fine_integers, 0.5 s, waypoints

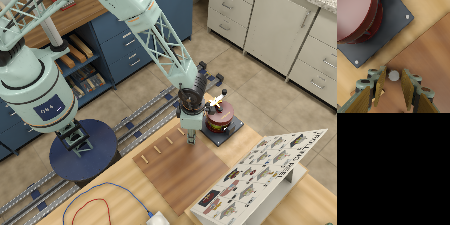R 715 407 36, 0 0 -100, 65 -76 1, 33. Camera 1101 30 1056, -45 31 -83, 65 75 -7
71534,40696,3649,29405,10908,4,3344

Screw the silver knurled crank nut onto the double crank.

71543,40700,3646,29406,10910,43,151
